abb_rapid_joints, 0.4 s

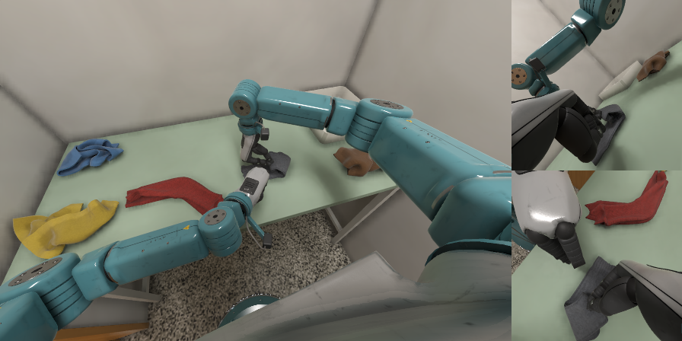R joints 80 29 -77 85 71 -99 -19, 497 -208 858, -21 -66 -72, 21 69 -70, 0, tips 13 38 125, 18 45 124, 5 51 126. L joints 58 10 -89 109 -13 -58 68, 423 -160 862, 39 -38 -84, -60 58 -55, 0, tips 21 -44 80, 17 -47 124, 6 -44 75. Torso joints 258. Base. Head -22 52. Camera 157 -28 1305, 57 -23 -79, -38 -93 0
T_ROB_R: MoveAbsJ [80.0,29.1,-76.6,85.2,70.6,-98.9,-19.2], vmax, fine, tool0;
T_ROB_R: g_MoveTo 0.0;
T_ROB_R: Set_thumb [12.6,38.4,125.2];
T_ROB_R: Set_index [18.1,45.1,123.6];
T_ROB_R: Set_middle [4.6,50.7,126.3];
T_ROB_L: MoveAbsJ [57.5,10.1,-89.2,109.4,-13.2,-58.0,68.4], vmax, fine, tool0;
T_ROB_L: g_MoveTo 0.0;
T_ROB_L: Set_thumb [21.5,-44.3,80.1];
T_ROB_L: Set_index [17.4,-46.6,124.1];
T_ROB_L: Set_middle [6.2,-43.6,74.6];
Set_torso [258.2];
Set_base [0.0,0.0,0.0];
Set_head [-22.0,52.1];

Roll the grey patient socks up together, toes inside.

T_ROB_R: MoveAbsJ [76.2,34.1,-73.4,90.6,71.9,-90.2,-26.6], vmax, fine, tool0;
T_ROB_R: g_MoveTo 0.1;
T_ROB_R: Set_thumb [17.4,62.5,115.6];
T_ROB_R: Set_index [19.5,34.3,118.3];
T_ROB_R: Set_middle [4.9,41.6,121.3];
T_ROB_L: MoveAbsJ [56.2,9.7,-89.0,109.8,-15.0,-60.5,68.9], vmax, fine, tool0;
T_ROB_L: Set_thumb [21.4,-44.4,79.9];
T_ROB_L: Set_index [17.0,-47.0,124.3];
T_ROB_L: Set_middle [6.4,-43.6,75.2];
Set_base [0.2,-0.1,0.0];
Set_head [-21.9,52.1];
